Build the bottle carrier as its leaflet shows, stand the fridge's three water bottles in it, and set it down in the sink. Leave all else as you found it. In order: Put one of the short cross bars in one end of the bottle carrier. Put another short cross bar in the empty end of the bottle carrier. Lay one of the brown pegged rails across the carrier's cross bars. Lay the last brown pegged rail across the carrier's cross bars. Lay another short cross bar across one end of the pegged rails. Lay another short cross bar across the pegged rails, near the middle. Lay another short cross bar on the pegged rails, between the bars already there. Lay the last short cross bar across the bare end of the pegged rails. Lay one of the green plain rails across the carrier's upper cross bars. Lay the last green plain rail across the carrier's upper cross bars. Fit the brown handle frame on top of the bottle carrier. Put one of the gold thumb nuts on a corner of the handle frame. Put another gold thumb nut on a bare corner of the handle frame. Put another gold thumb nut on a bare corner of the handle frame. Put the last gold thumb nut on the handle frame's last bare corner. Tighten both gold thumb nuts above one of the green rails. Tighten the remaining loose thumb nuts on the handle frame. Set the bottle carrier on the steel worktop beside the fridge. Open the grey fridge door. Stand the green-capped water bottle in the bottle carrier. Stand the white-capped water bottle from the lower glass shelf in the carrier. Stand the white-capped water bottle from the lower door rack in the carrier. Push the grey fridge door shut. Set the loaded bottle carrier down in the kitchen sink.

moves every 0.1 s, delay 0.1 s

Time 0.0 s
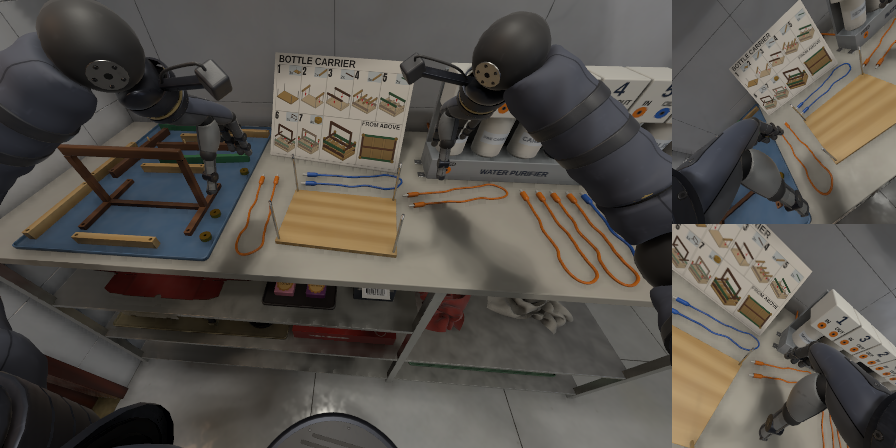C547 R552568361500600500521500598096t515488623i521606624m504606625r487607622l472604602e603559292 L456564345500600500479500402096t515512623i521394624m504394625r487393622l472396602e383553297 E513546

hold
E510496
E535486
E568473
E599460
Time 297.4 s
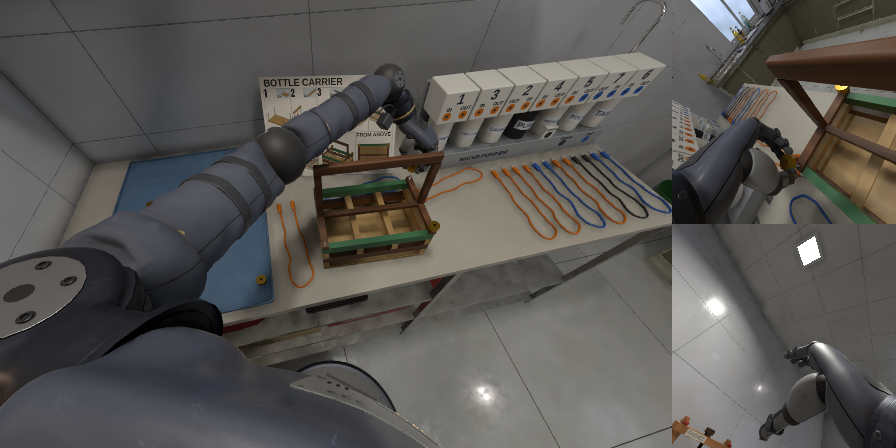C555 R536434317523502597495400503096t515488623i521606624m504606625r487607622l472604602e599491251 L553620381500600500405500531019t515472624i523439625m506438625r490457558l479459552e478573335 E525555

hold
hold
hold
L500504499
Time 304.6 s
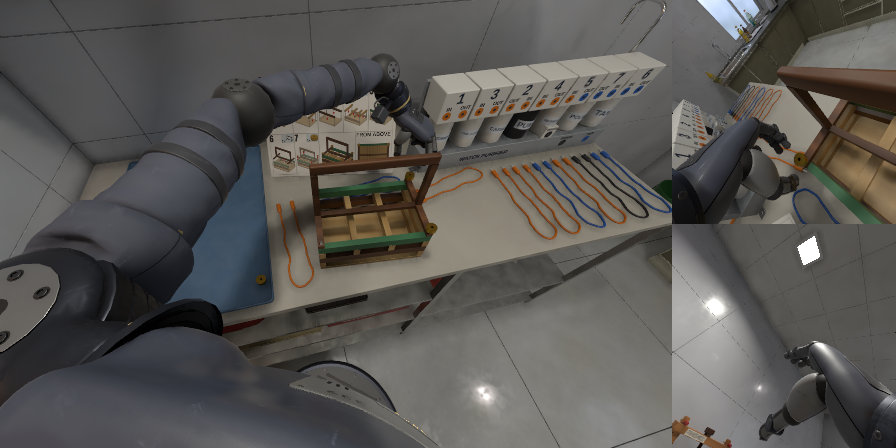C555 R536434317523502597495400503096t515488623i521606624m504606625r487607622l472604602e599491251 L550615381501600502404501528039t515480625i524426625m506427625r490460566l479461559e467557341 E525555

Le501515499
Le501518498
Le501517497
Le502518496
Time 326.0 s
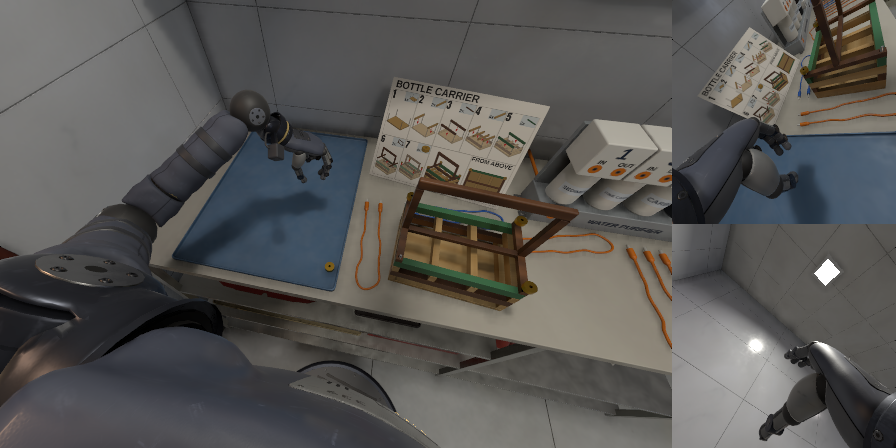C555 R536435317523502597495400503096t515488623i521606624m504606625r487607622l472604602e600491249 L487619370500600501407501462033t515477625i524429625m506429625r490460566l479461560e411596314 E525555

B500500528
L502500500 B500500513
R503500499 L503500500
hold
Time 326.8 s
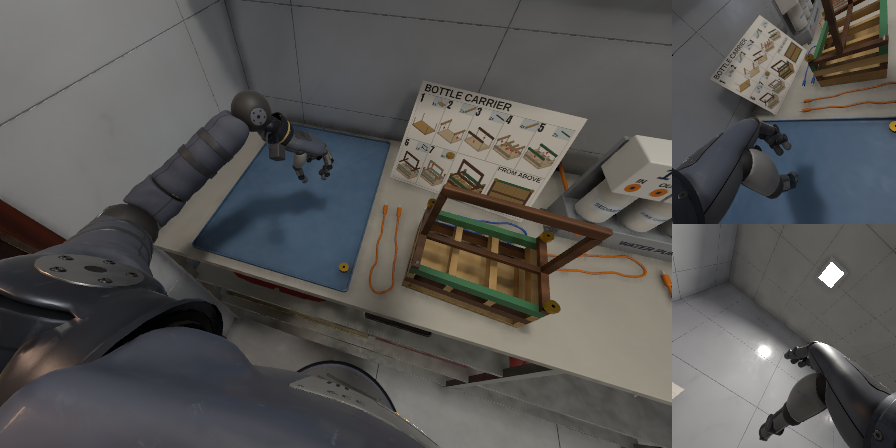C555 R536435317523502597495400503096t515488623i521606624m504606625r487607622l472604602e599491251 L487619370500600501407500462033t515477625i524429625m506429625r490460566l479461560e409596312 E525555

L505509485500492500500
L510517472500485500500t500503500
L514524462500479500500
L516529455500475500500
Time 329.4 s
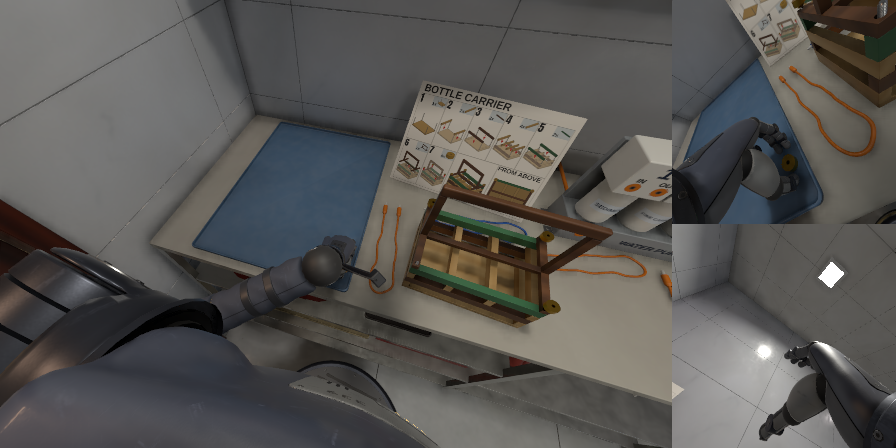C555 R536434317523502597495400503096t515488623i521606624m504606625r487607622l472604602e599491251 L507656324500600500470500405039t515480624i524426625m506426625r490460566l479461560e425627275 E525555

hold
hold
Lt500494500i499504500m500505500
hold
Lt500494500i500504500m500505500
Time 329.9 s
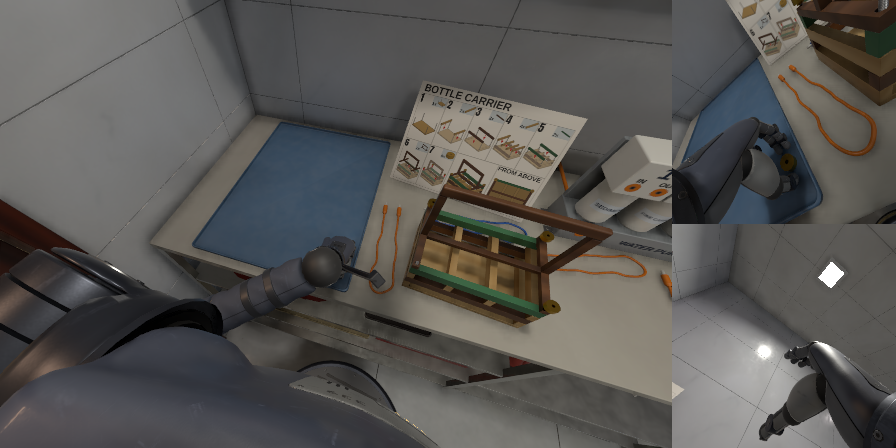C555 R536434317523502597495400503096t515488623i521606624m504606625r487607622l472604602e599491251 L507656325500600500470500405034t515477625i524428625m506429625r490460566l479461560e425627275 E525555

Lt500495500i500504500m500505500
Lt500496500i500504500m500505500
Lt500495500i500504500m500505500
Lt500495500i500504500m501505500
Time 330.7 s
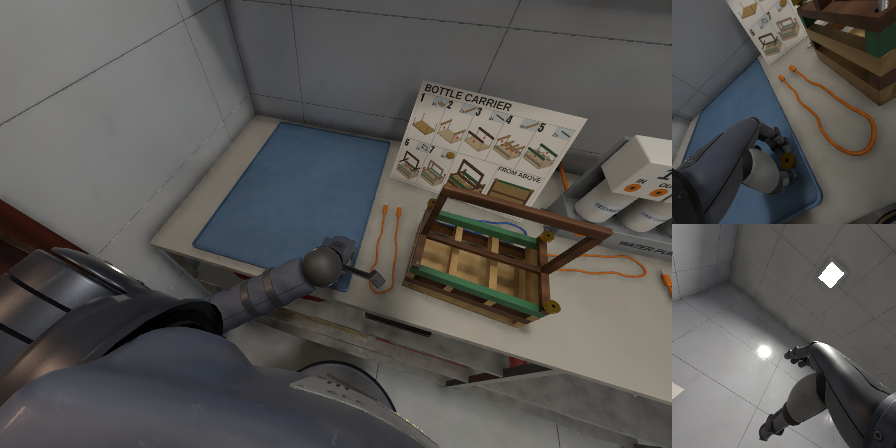C555 R536434317523502597495400503096t515488623i521606624m504606625r487607622l472604602e599491251 L507656325500600500470500405021t515471624i523435625m506436625r490460566l479461560e425627275 E525555

Lt500494499m500503499r500500497
Li499502499r500500497l501500497
Li499503499r500500497
Lr500499498l500499498
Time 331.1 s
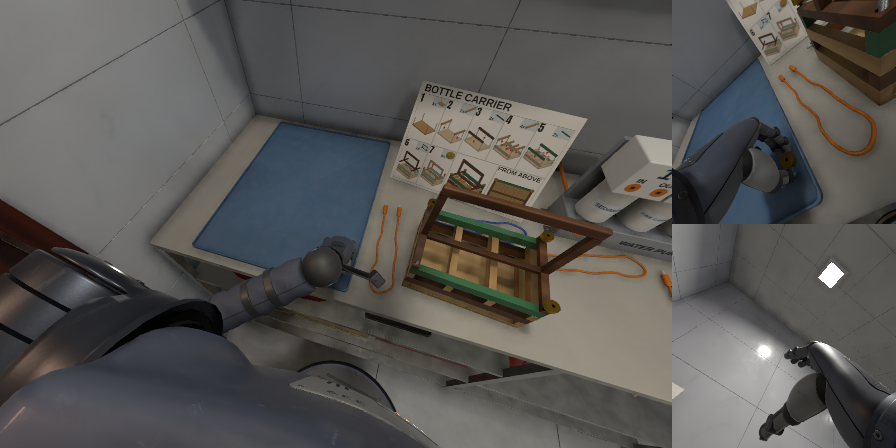C555 R536434317523502597495400503096t515488623i521606624m504606625r487607622l472604602e599491251 L507656325500600500470500405019t515470625i524435625m506436625r490460562l479461556e425627275 E525555

Lr500499498
Ll500499499
L500496499t501494498m500503499r500499498l500499499
L501488499500501500500
L509475498500505500500
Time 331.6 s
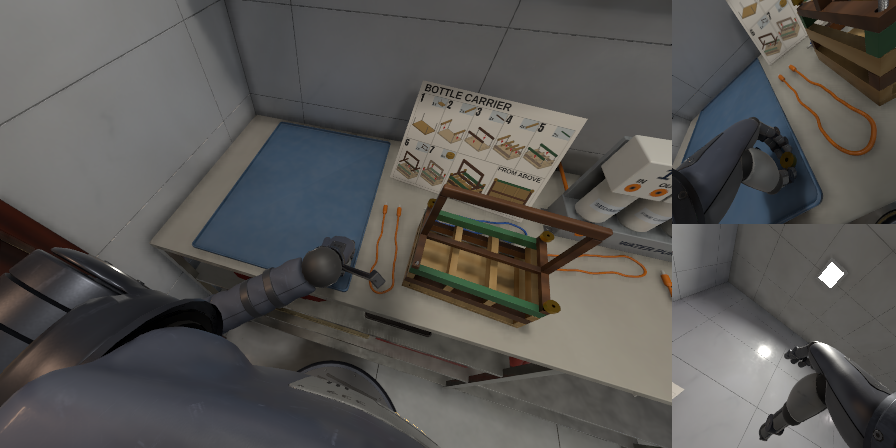C555 R536434317523502597495400503096t515488623i521606624m504606625r487607622l472604602e599491251 L507656324500600500470500405019t515470624i524435625m506437625r490459560l479460554e425627275 E525555

L522464495500511500500t500494499l500500499e519500523
L534458492500517500500
L542459490500522500500
L546460489499524500500t500493498i500503499r499499499
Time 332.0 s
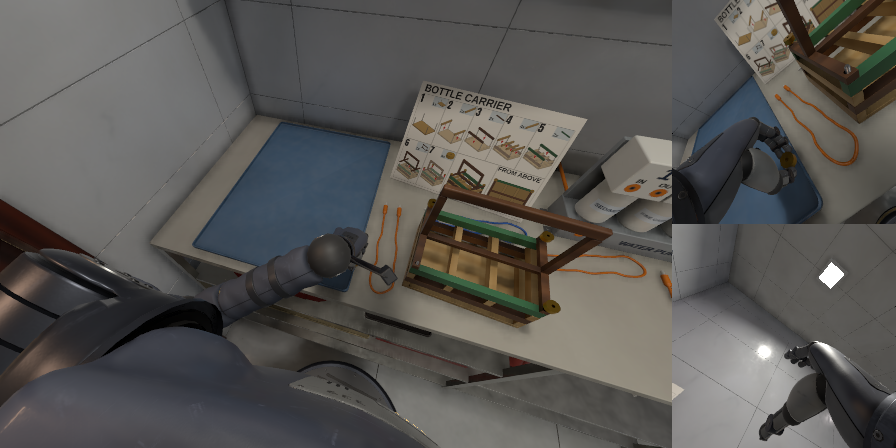C555 R536435317523502597495400503096t515488623i521606624m504606625r487607622l472604602e599491251 L515643323500600500456500410019t515470624i524435625m506437625r490458559l478459553e433627283 E525555

L547460489499524500500m500504499
L546461489500524500500e548488533
L544462489500523500500e541478542
L536473491500519500500e527475540
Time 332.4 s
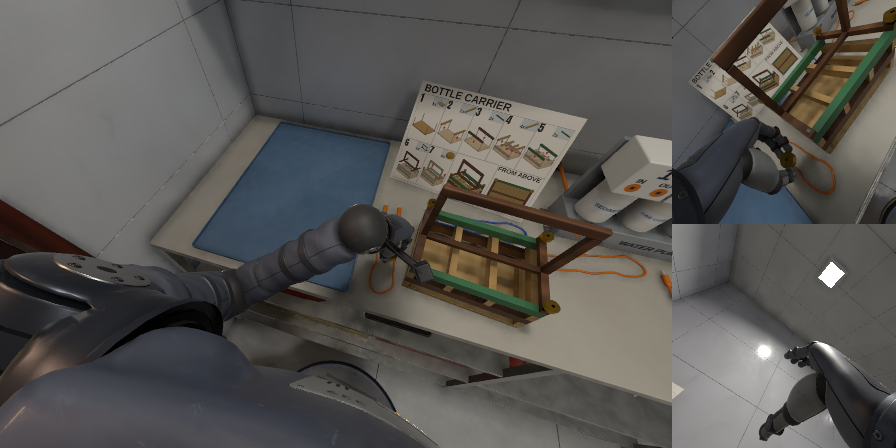C555 R536435317523502597495400503096t515488623i521606624m504606625r487607622l472604602e599491251 L535626318500600500428500431019t515469624i524435625m506437626r490458558l478459553e452624297 E525555

L523491494500512499500e510483525
L511504497499506499500e500494510
hold
hold
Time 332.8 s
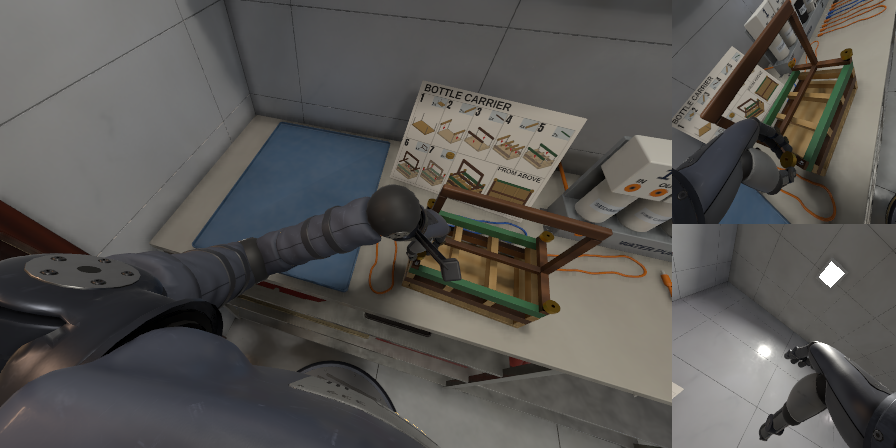C555 R536435317523502597495400503096t515488623i521606624m504606625r487607622l472604602e599491251 L546620315500600500415500447019t515469624i524435625m506437626r490458558l478459553e459617308 E525555

hold
hold
hold
hold
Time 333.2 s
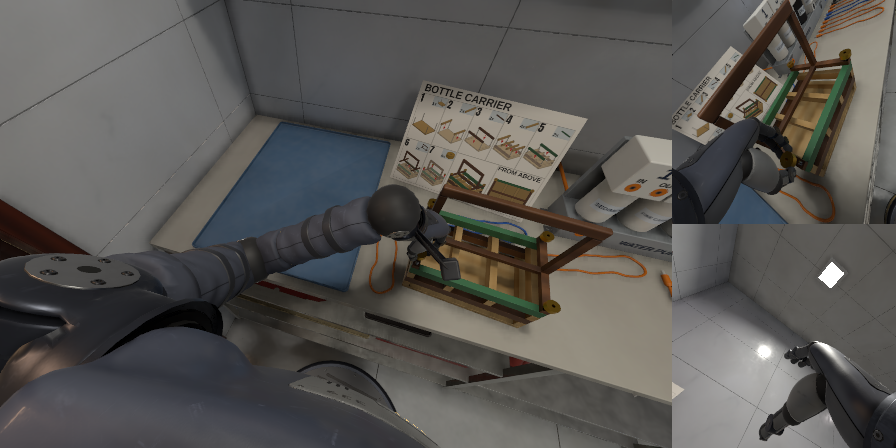C555 R536434317523502597495400503096t515488623i521606624m504606625r487607622l472604602e599491251 L546620315500600500415500447019t515469624i524435625m506437626r490458558l478459553e459617308 E525555

hold
L500504499
L501509498
L501510497
L501509498
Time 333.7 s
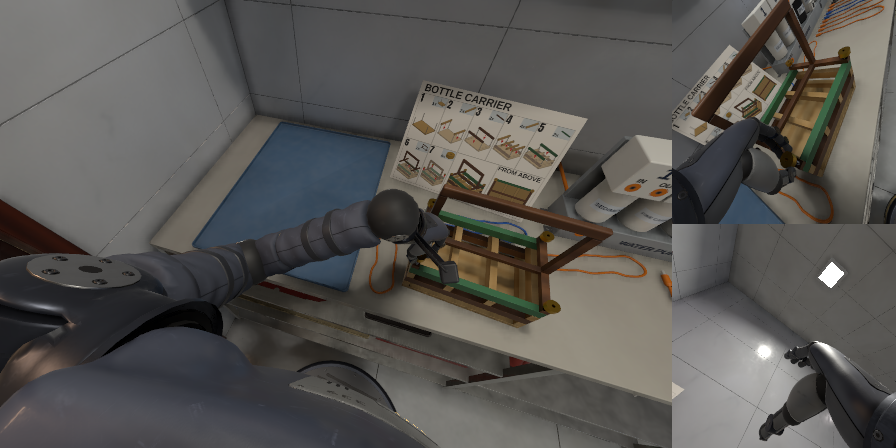C555 R536434317523502597495400503096t515488623i521606624m504606625r487607622l472604602e599491251 L546623315500600500415500447019t515469624i524435625m506437626r490458558l478459553e458617308 E525555

L500507499
L500506500t501494499i499504499m500504498
L500505500
L500504500
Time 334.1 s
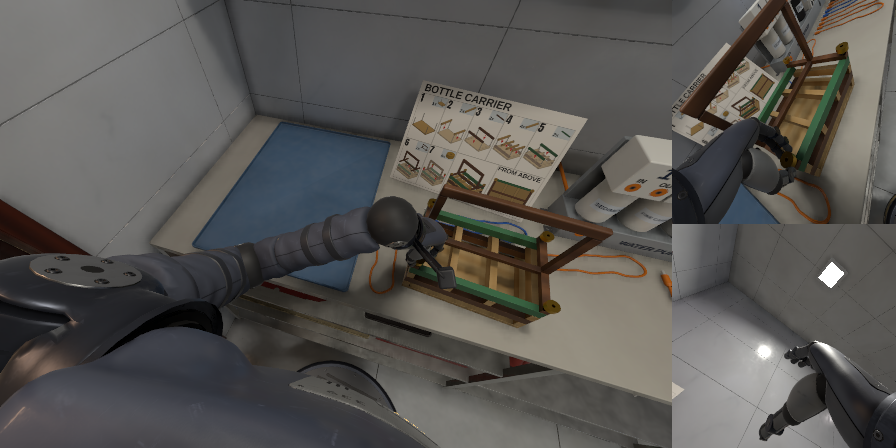C555 R536434317523502597495400503096t515488623i521606624m504606625r487607622l472604602e599491251 L546626314500600500415500447019t515470624i524435625m506437625r490458558l478459553e457618306 E525555

hold
hold
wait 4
Rr500499500
Ri501500500m501500500r500480501l501492504
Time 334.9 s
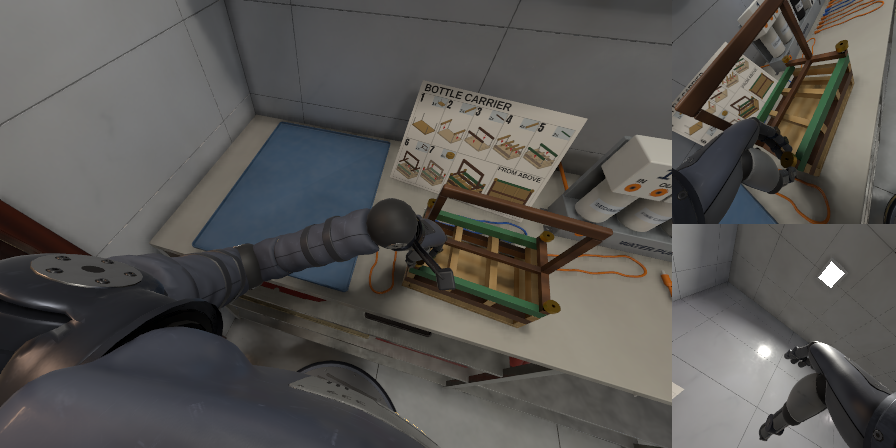C555 R536434317523502597495400503096t515488623i521606624m504606625r487607622l472604602e599491251 L546626314500600500415500447019t516470625i524435625m506437625r490458558l478459553e456619306 E525555

Ri502500500m502500500r501448487l503463506
Ri502500500r502438457l507439486
Rr502461448l506448460
Rr502488463l504476456
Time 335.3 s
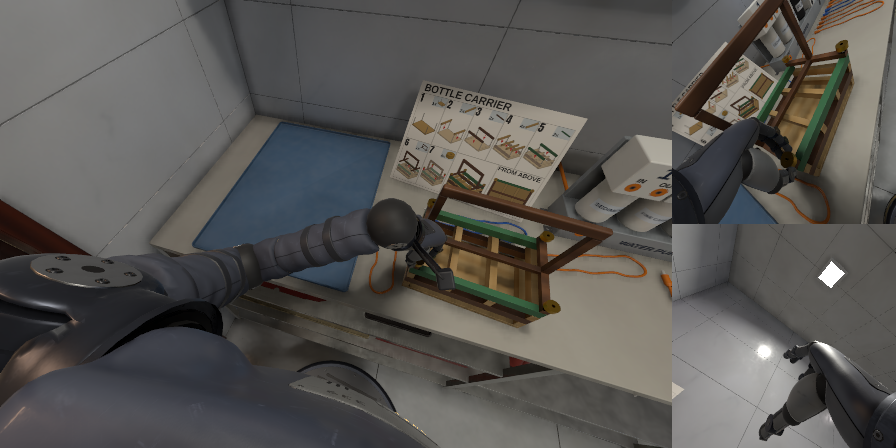C555 R536434317523502597495400503096t515488623i523605624m506606625r489543592l477550599e599491251 L546626314500600500415500447019t516470625i524435625m506437625r490458558l478459553e456619306 E525555

Rr501499488l500497472
Rr500500498l500500492
Rr500500498l501500498
R501501501499500500500r500501497l500500498
R506505504497501500500r500500498l500501498
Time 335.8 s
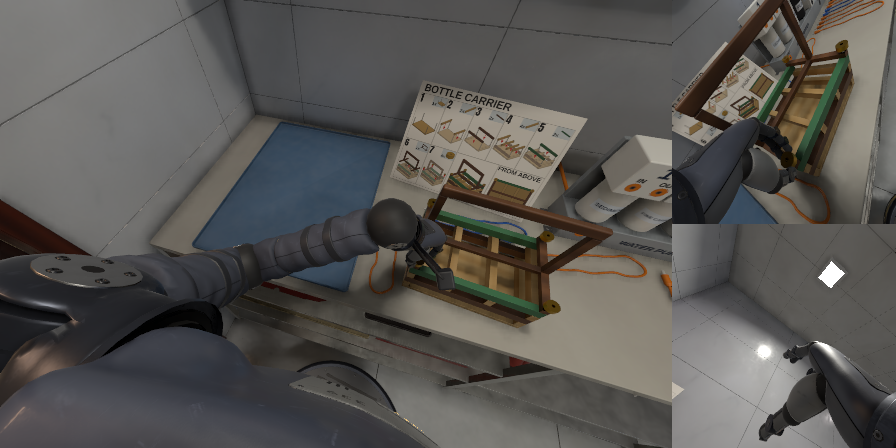C555 R536434317523502597495400503096t515488623i523606624m506606625r490540569l479538562e599491251 L546626314500600500415500447019t516470625i524435625m506437625r490458558l478459553e456619306 E525555

R514512509494501500500r500500499
R522519515491502500500r500500499e514514505
R529526519488502500500e517519507
R534534522485502500500e521523506
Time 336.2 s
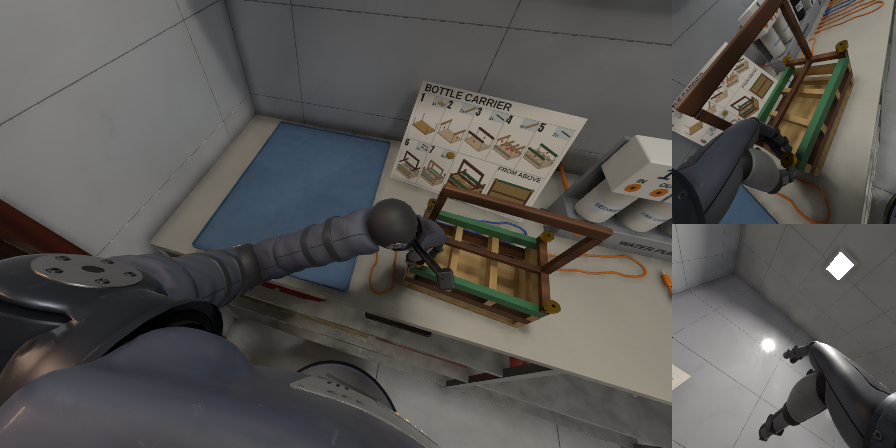C555 R542439321524510597495401511096t515488623i523606624m506606625r490540567l479539560e602494252 L546626314500600500415500447019t516469625i524435625m506437625r490458558l478459553e457619306 E525555

R539541523483502500500e524528504
R543550523480501500500e526533503
R545558522477500499500e528538501
R546566520476499498500e528541498
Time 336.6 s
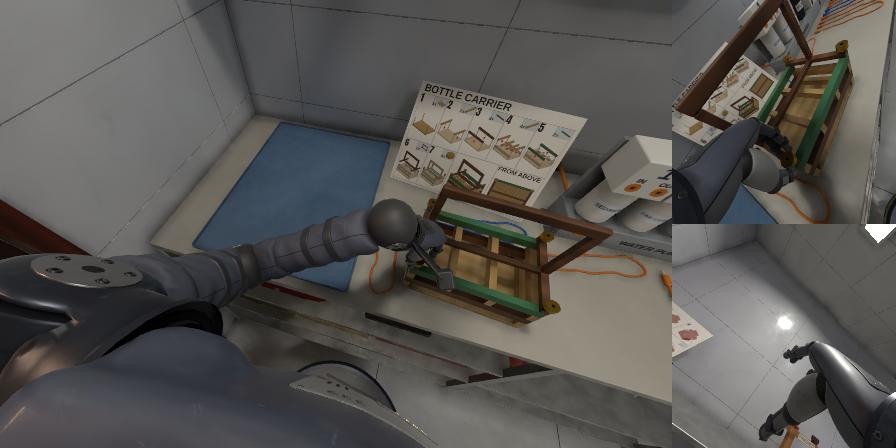C555 R558458331526533591496407536096t515488623i523606624m506606625r490540566l479539560e612506254 L546626314500600500415500447019t516469625i524435625m506437625r490458558l478459553e457619306 E525555

R546573515475498497500e528544494
R545578509474496497500e528548490
R542582503474493497500e525548486
R538585496474492497500e523547480
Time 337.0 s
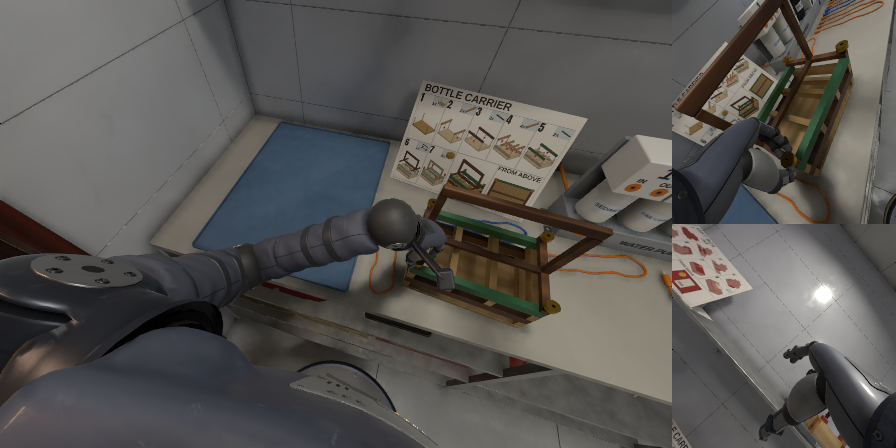C555 R577489337526562574491426566096t515488623i523606624m506606625r490540566l479539560e624525251 L546626314500600500415500447019t516470625i524435625m506437625r490458558l478459553e456619306 E525555

R534585488475490497500e520546475
R529583480476488497500e517545471
R524580474477486497500e514542467 Le501500500
R519576469478485498500e511537464
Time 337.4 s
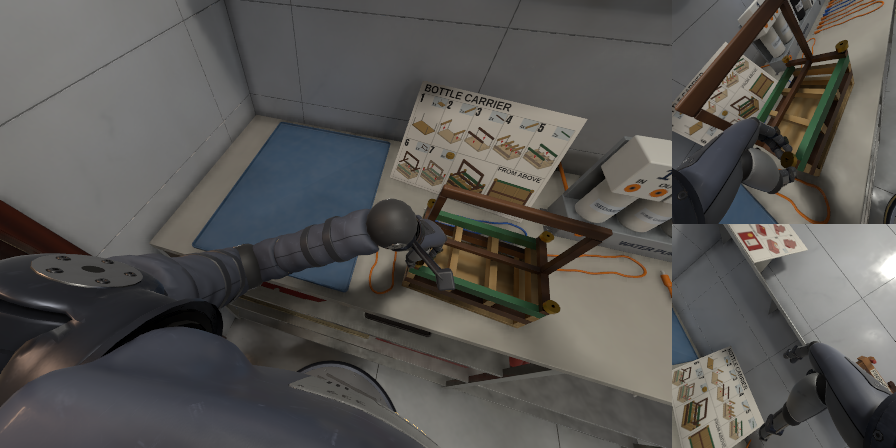C555 R592527332520584550476455586096t515488623i523606624m506606625r490540566l479539560e633545241 L546627314500600500415500447019t516470625i524435625m506437625r490458558l478459553e456619306 E525555

R514571464480485499500e508530461
R510564461482484500500e505525461
R506556459484483500500e503520461
R503549459486484501500e501515462
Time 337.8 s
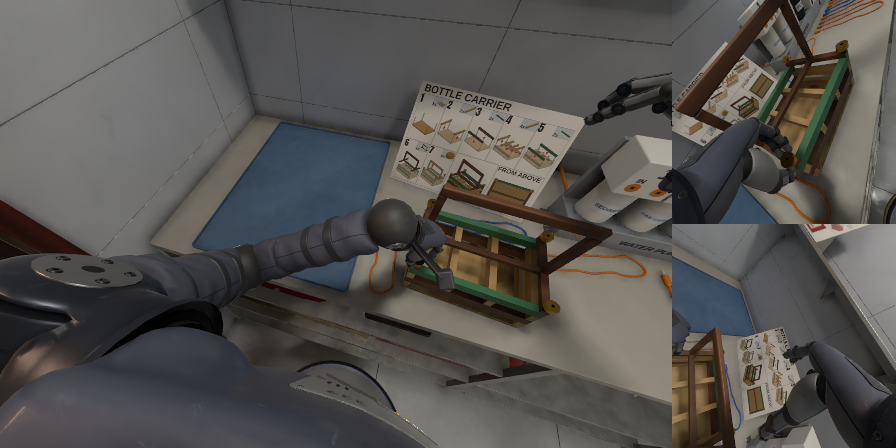C555 R599558316513595528456481587096t515488623i523606624m506606625r490540566l479539560e637559224 L546627314500600500415500447019t516470625i524435625m506437625r490458558l478459553e456619306 E525555

R499542460487485501500e500509465
R497535462489485502500e499505468
R496529464491486503500e498501470
R496523468492488503500e498500474
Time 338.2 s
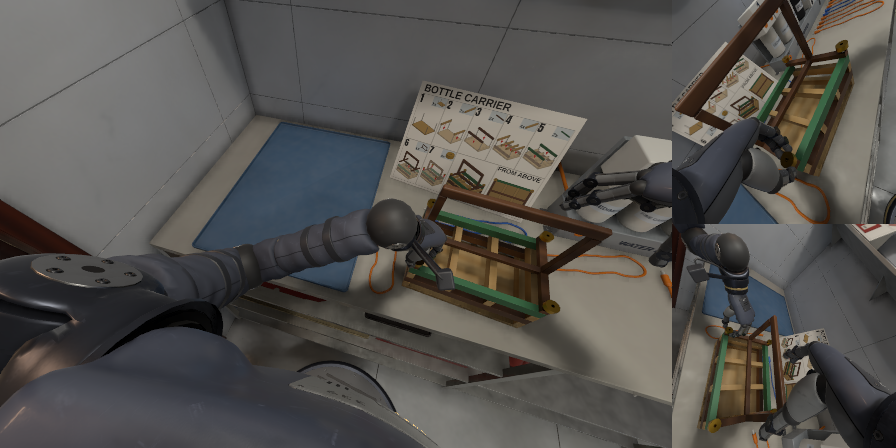C555 R599577298507599512436495577096t515488623i523606624m506606625r490540566l479539560e637564209 L546627314500600500415500447019t516470625i524435625m506437625r490458558l478459553e456619306 E525555

R495518472493490502500e498497479
R495515477494491502500e498498484
R495511481496493502500e498497486
R496507486497495502500
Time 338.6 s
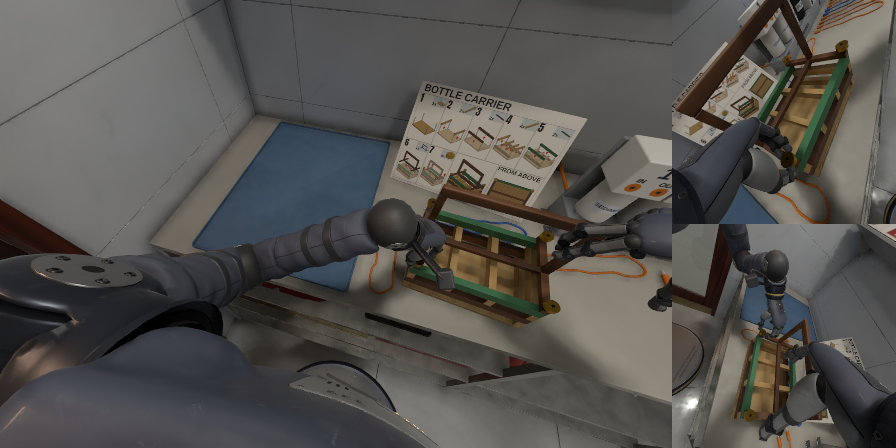C555 R597585286502600503425500566096t515488623i523606624m506606625r490540566l479539560e636563199 L546627314500600500415500447019t516470625i524435625m506437625r490458558l478459553e456619306 E525555

R498504491498497501500
hold
R499500499
hold
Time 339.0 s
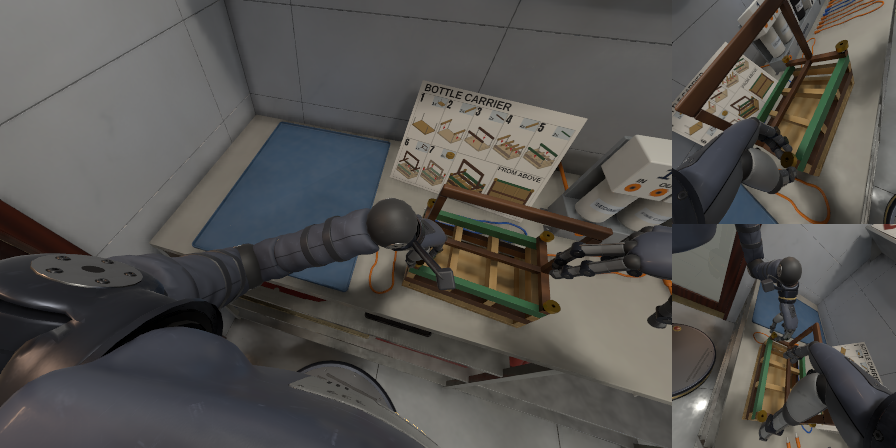C555 R596587281500600500422500562096t515488623i523606624m506606625r490540566l479539560e636561196 L546626314500600500415500447019t516470625i524435625m506437625r490458558l478459553e456619306 E525555

hold
Lt499494498m500503499
R502504501500498500500t500508501i500489501m500492500 Lt500497499i500502499m500501499
R505512503500495500500t500512501i500485501m500488500 Lt501500500i500500501m500501500
R510526507500492500500t500513501i500487500m500488500 Lt500502500i500499500m500499500
R516542510500487500500t500512500i501489500m500488500 Lt500503500i500497500m500497500
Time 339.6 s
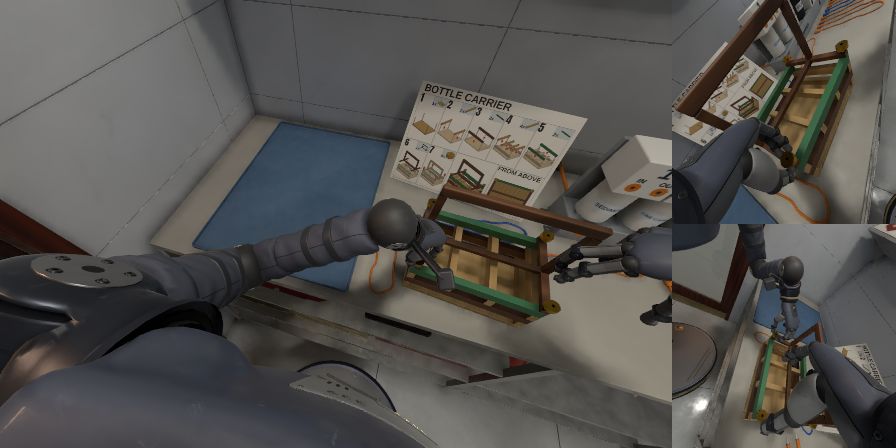C555 R597589282500600500420500560087t515495624i523595626m506599625r490540566l479539560e636562197 L546626314500600500415500447020t516470624i524434625m506436625r490458558l478459553e457619306 E525555

R521552513500484500500t500513500i501488500m500488500 L500496500500499500500t500504500i500496500m500496500
R522555513500482500500t500512500i500488500m500488500 L500489500t500508500i500493500m500493500r500500502l500500502
R519547512500485500500t500512500i500489500m500488500 L500484500500492500500t500506500i500496500l501502503e510493508
R513534508500489500500t500510500i500495500m500489500 L500485500500482500500r501503504l501502503e514489513
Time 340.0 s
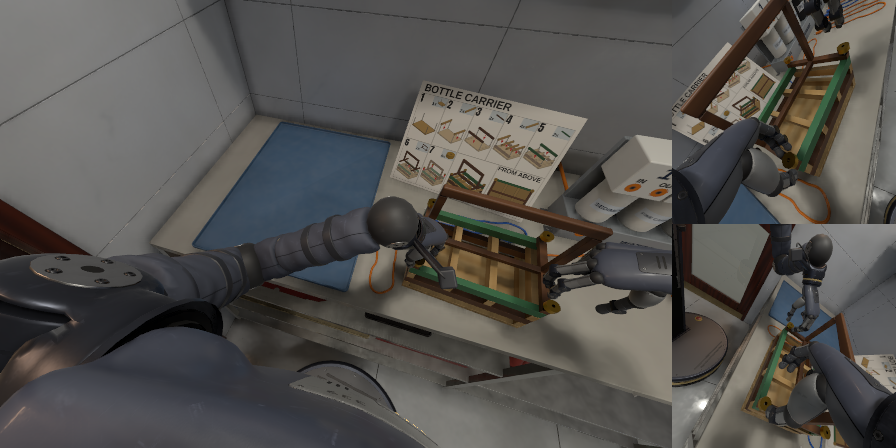C555 R605610287500600500409500541056t515511624i524580625m506583625r490540566l479539560e635573203 L546624314500600500416500446030t516475625i524429626m506431625r490458558l478459553e458618306 E525555

R507519504500494499500t500502500i500496500m500495500 L501489499500475500500r500502504l501501503e518487514
Rt500502500m500497500 L501494499500472500500r500501505l500501502e520486513
Rt500502500i500498500m500498500 L501497500500475500500l500500502e517486512
Rt501514498i499493499m500493498r500500498l500500498 L501499500500482500500l500500502e513488511
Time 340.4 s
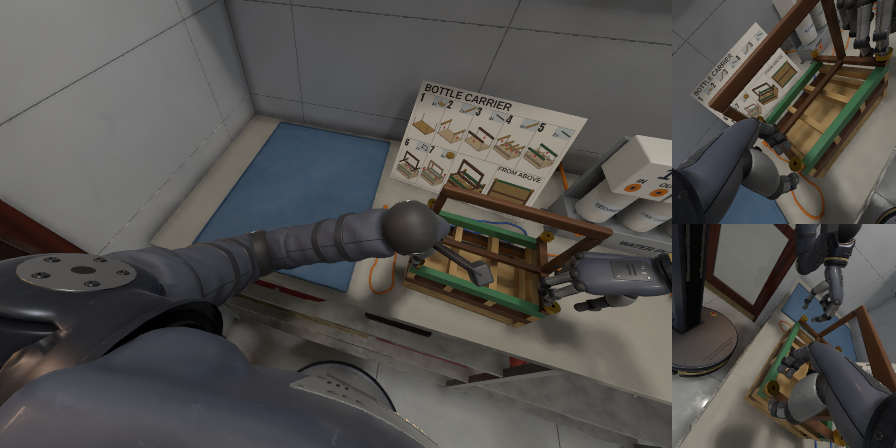C555 R608620289500600500405500531040t515518625i524573625m506574625r490540566l479539560e633578208 L547620314500600500438500422036t515479624i524427626m506428625r490460564l479461557e464613312 E525555

R500500501500500500500t500504499i500498499m500498499r499500500l500500499 L501500500500490501500r500500501
Rt500498500i500502500m501501500r500500501 L500500500500496501500e504496504
R499499500r500500501l500500501
Rm500502501
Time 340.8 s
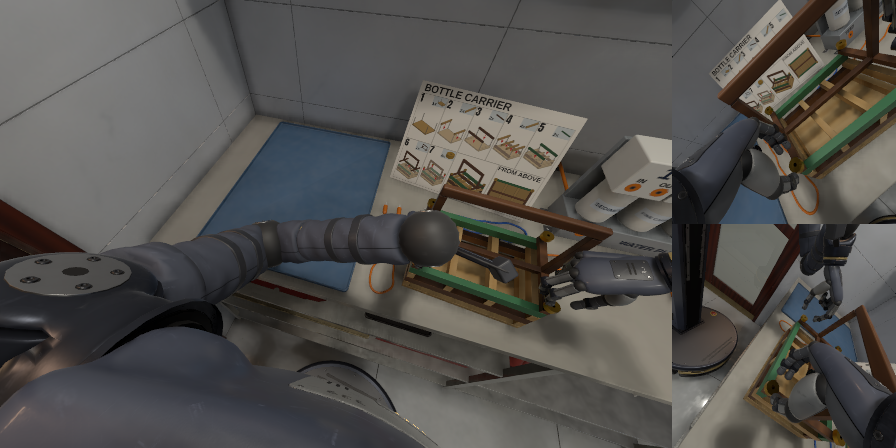C555 R608619290500600500405500531031t515524624i524570625m506571624r490540566l478539559e633578208 L547619314500600500453500412036t515479624i524427626m506428625r490460566l478461559e468610315 E525555

hold
R500500500
hold
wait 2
R500504500t500503500i500499500m500499500 L500504500t500496500i499502500m500502500
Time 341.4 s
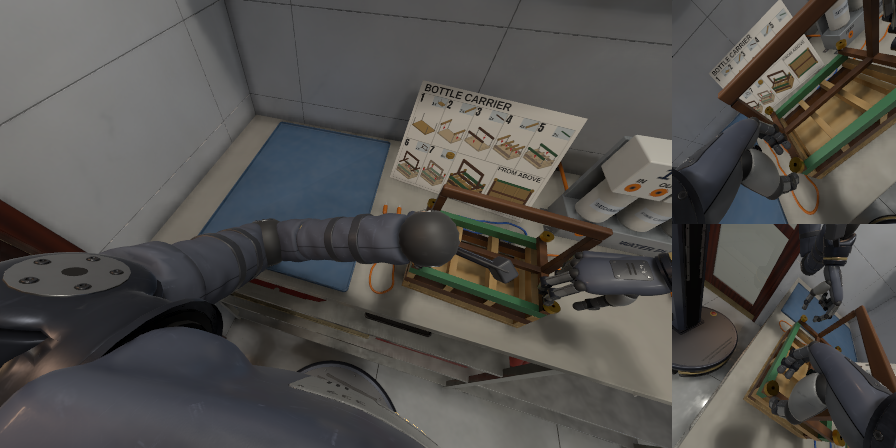C555 R608619289500600500405500531036t515521624i524572625m506572625r490540566l478539560e633578208 L547619314500600500452500412036t515479624i524427626m506428625r490460566l478461559e468610315 E525555

R500508501t500509499i500496500m500496499r500500498l501500499 L500509500t500492499i499504499m500504499r500499498l501499498
R500512501t500504500i500499500m500498500r500500499l501500500 L499512500t499499500i500502500m500501500r500500501l500500501
R500513501t500498500r500500501 L499512501r500500501l500500501
R500512500i500501500m500501500r500500501 L500511501
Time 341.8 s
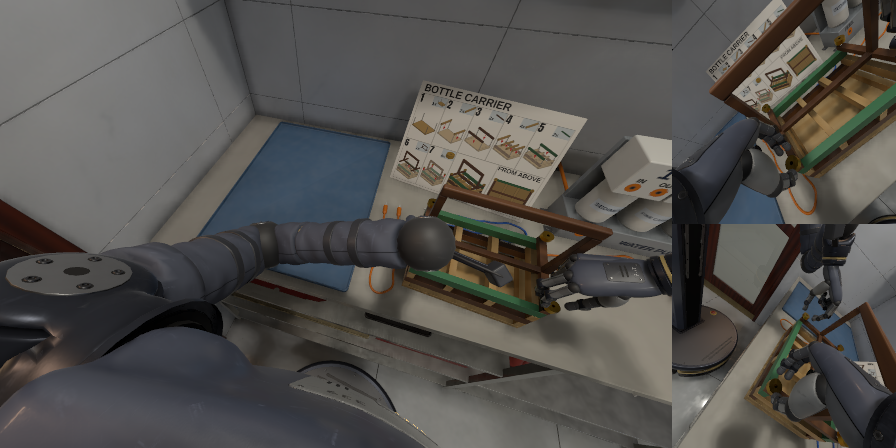C555 R608623290500600500405500531029t515527624i524570625m506570625r490540565l479539559e633579208 L547623314500600500452500412030t515475624i524430625m506430625r490460566l478461559e467611314 E525555

R499509500m500501500 L500509500t500502500
R500505500 L500506499
hold
hold
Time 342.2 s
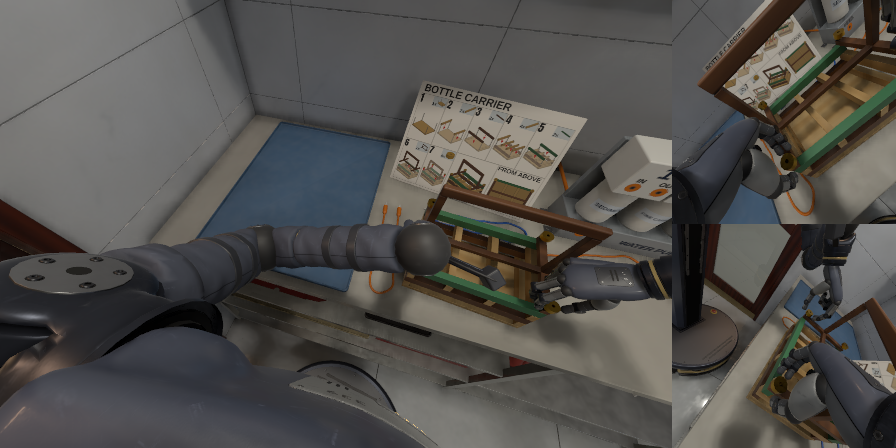C555 R608626290500600500405500531033t515523624i524571625m506571625r490540566l479539560e633580208 L547626314500600500452500412033t515477624i524430626m506429625r490460566l478461560e465612313 E525555

hold
Rt500504500i500496500m500495500 Lt500495500i500506500m500505500
R499499500500501500500
Rt500504500i500496500m500495500 L500500500500501499500t500495500i500506500m500505500
R500500500500501500500t500503500i500496500m500495500 Lt500495500i500506500m500505500
R500501500500501500500t500503500i500496500m500495500 L499500500500501500500t500501500i500506500m500505500
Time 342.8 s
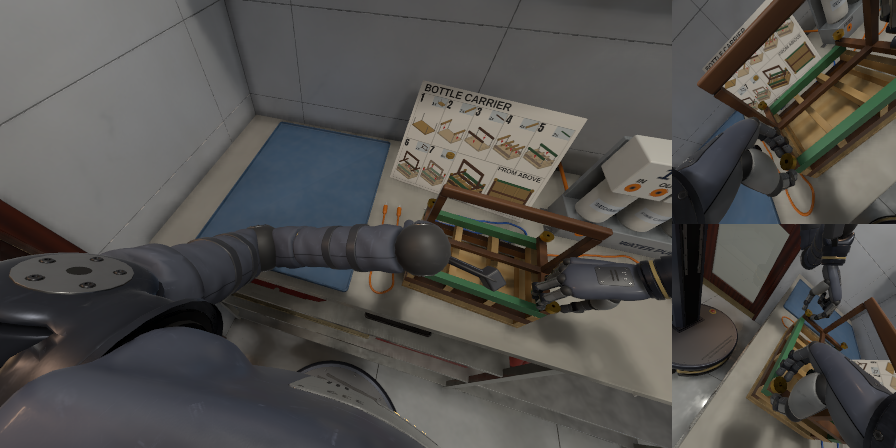C555 R608626290500600500405500532025t515526624i524567625m506566625r490540566l479539560e633580208 L547626314500600500452500412023t515473624i524436626m506434625r490460566l478461560e465612313 E525555

R500501500500503500500t500503500i500496500m500495500 L500501501500503500500t500501500m500505500
R500501500500510500500t500499500i500501500m500495500 L500501501500510500500t500496499i499503499m500501499
R500501499500519500500i500499500m500499500 L499501500500519500500t501490498i499503499m500501499r500500498l501500499
R500500499500534500500t500504499i500497499m500499499r500500499 L499500499500531500500t501485496i499505498m500502498r500500497l501500497
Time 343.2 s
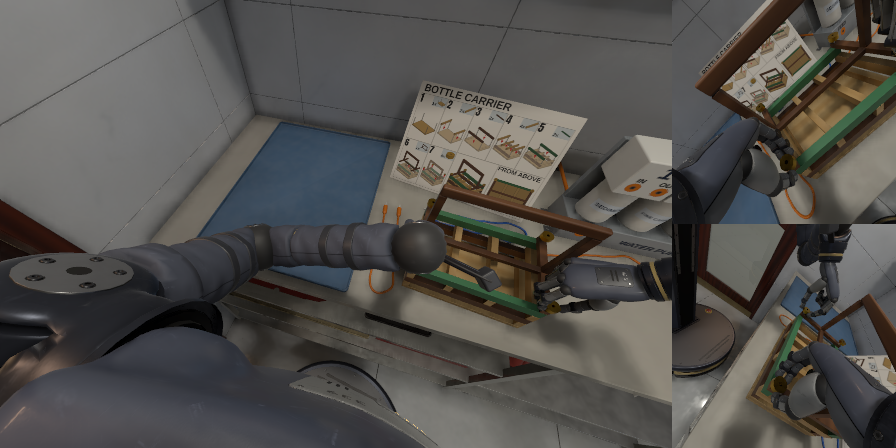C555 R608626290500600500408500538020t515528624i524564626m506561626r490540566l479539560e633579206 L547627314501600500446500416020t515474625i524439626m506439625r490460566l478461560e462612314 E525555

R500500499500546499500t501509498i499495499m500496498r500500497l500500498 L499500500500541500500i499507498m500504499r500500497e468482520
R500500499501548500500t501512497i499495498m500494497 L499500500500542500500r500500497l501500497
R499499500501543500500r500500497l501500497 L500500500500538500500t501488497i498508497r500500497
R499499500501539500500t502510498i499495499r500500497 L500500500500535500500m500504498r500500497l501499498
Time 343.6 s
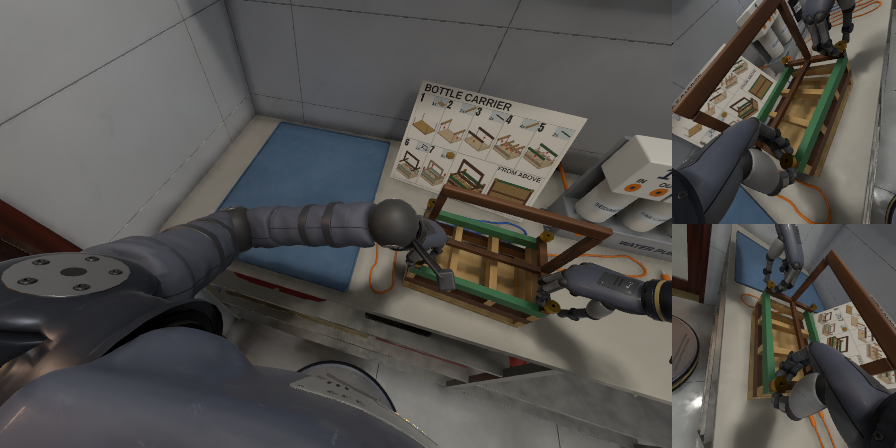C555 R609627290500600500444500583019t514529624i524563625m506561625r490540564l479539558e633571194 L547627314500600500411500454018t515471624i524438626m506438625r490460563l479461556e451605321 E525555

R498499500500539500500m500494498r500500497l501501498 L500500501499534500500r500500497l500500498
R498500500500539500500r500500497l500500498 L499500501499533499500t500489498i499507498l500500498
R498500500500538500500r500500497l500500498 L499500501500533499500t500488497i499508498r500499497l500500498
R498500501501543500500 L499500501500538500500l500499498
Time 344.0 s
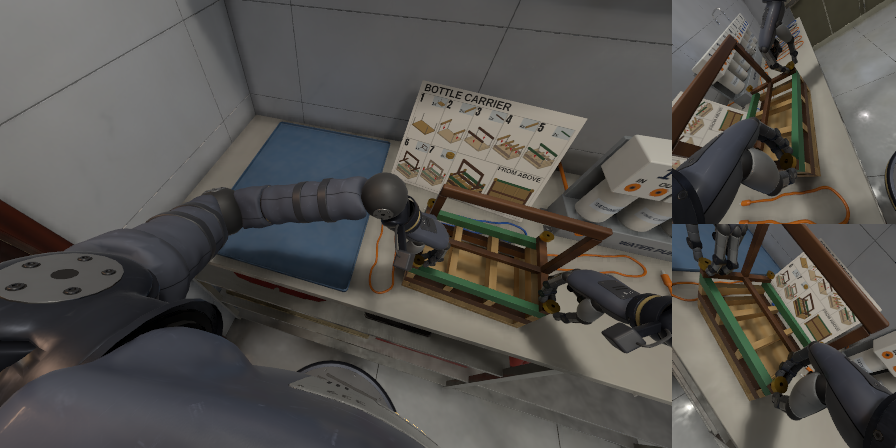C555 R608627290500600499497501600018t514529624i523562625m507561625r490540560l479540555e633567190 L547627314500600500400500502018t515471624i524438626m506439625r490460560l479461554e446599326 E525555

R498500501501551500500t503511497r500501498l500501498 L500500501500544500500
R499500502500556500500 L500500500500549500500r500499498l500499499
R499500502500559500500 L500500501500552500500
R499499502500551499500r499501499l500501499 L500500501499541500500
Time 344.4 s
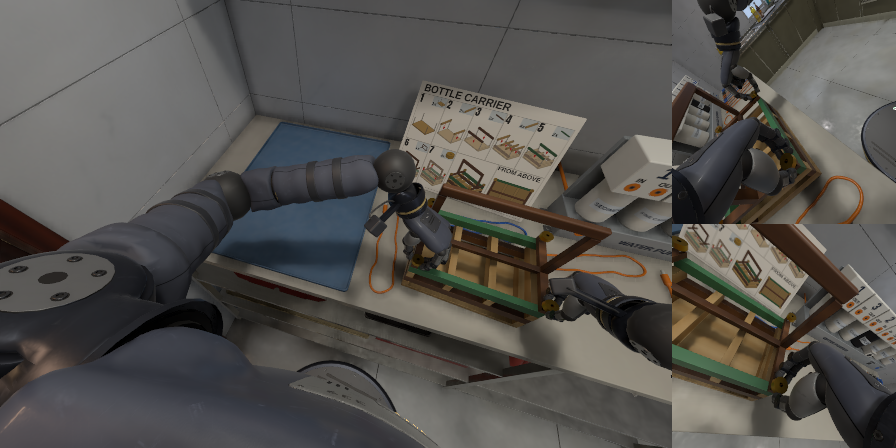C555 R608627290499600500562500578018t514528624i523562625m507560625r490541558l479540553e630583198 L547627315500600500420500560018t515471624i524438626m506439625r490459557l479460552e452592331 E525555

R498499502499534499500 L500500500499521500500r499498499l500499499
R498499501499521500500
R497499502500516500500r500501499l500501499e499500521 Lt500492498i499506498m500502500l500499500
R497499502500515500500e518470524
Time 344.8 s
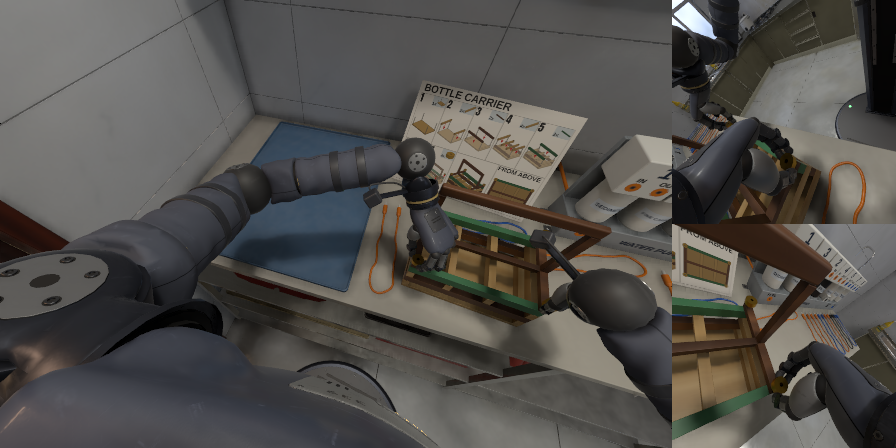C555 R608627290499600501594500534018t514529624i523563625m507561625r490541557l478541552e622599212 L547627314500600499448501585018t515471624i524438626m506439625r490457556l478458551e460590332 E525555

R498499502499516500500e526453528 L500500500t500490497
R500500500499516500500e522453527 Lt500488497
R500499500499515500500e514462525 Lt500487497i499506498m500502499
R500499500499509501500 Lt500487497i499507498
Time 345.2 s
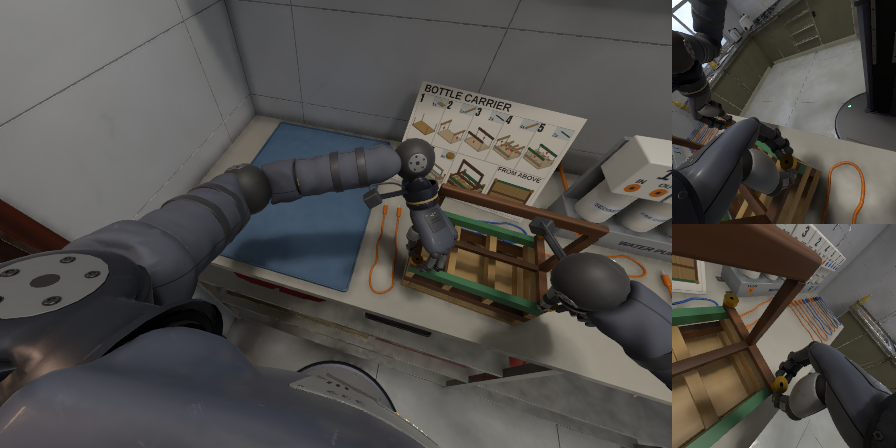C555 R608627290500600501599500512018t514529624i523563625m507561626r490542556l478542551e631584222 L547627315500600499447500585018t515472624i524439626m506439625r490457556l478458551e460590332 E525555

Lt500489497i499506498
Lt500491498m500502499
R500499500500500500500 Lt500490497
Lt500488497
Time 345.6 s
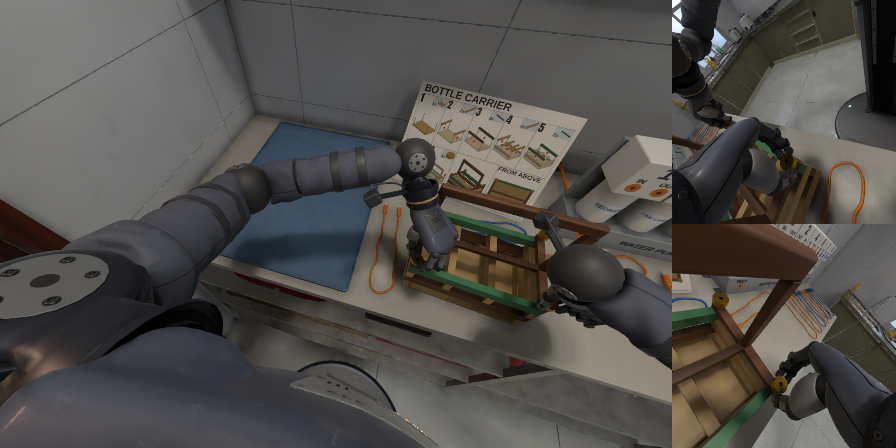C555 R608627290500600500600500504018t515529624i523563625m507561626r490542556l478542551e632579226 L547627315500600500447500585018t515472624i524439625m506439625r490457556l478458551e460590332 E525555

Rt502507498i500496498m499496498r500501500 Lt500491498i499505499
R499499502500499500500t501502500i500499500m500499500r500501500 L499499500500499500500t500498500i500501500m500501500
R499498503500496500500t500499500i500501500m500501500r500499500 L498499500500496500500t500501500i500499500m500499500
R498498503500490500500t500498500i500502500m501502500r500499500 L498499500500490500500t500502500i500498500m500498500
R499499501500482500500t500497500i500504500m500503500e505488488 L499499500500482500500t500503500i500497500m500496500
